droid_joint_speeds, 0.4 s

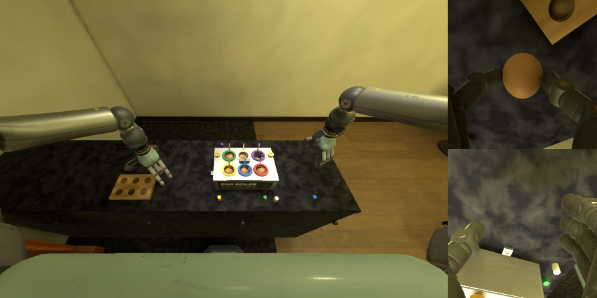R joints 103 53 -125 83 -67 10 -85, 558 -429 1030, 0 -2 -100, -90 -43 1, 77, tips 0 -49 145, 23 47 147, 0 46 147, -23 47 146. L joints 93 53 -116 99 -66 0 2, 502 326 986, -2 -3 -100, 68 73 -3, 36, tips 0 28 145, 23 -88 141, 0 -26 147, -23 -81 144. Torso joints 891. Base. Head 0 52. Camera 131 0 1615, 62 0 -79, 0 -100 0

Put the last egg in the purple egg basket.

[0.00, 0.00, 0.00, 0.01, 0.00, 0.00, 0.00, 0.38, 0.000, 0.000, 0.000, 0.000, 0.000, 0.000, 0.000, 0.000, 0.000, 0.000, 0.000, 0.000, 0.06, -0.44, 0.19, 0.03, -0.18, 0.07, 0.63, 0.83, 0.000, 0.000, 0.000, 0.000, 0.000, 0.000, 0.000, 0.000, 0.000, 0.000, 0.000, 0.000, 0.000, 0.000, 0.000, 0.000, 0.00, 0.00]
